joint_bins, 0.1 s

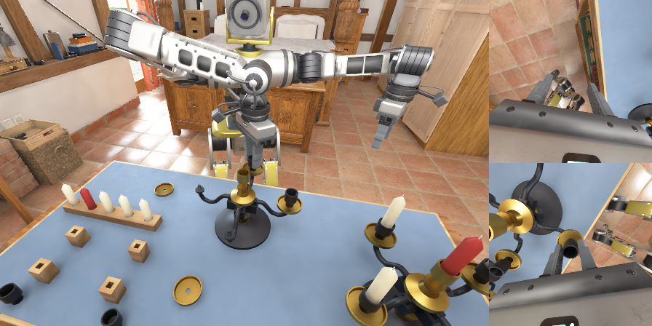R joints 119 18 -111 99 116 -76 142, 408 -36 146, 0 0 -100, -94 -34 0, 29. L joints 113 75 -98 114 -79 100 -100, 371 341 166, 0 0 -100, 66 -75 0, 67. Torso joints 350. Base. Camera 889 -120 488, -80 10 -59, 12 99 1

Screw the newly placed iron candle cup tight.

128 128 128 128 128 128 128 87 128 128 128 128 128 128 128 155 128 128 128 128
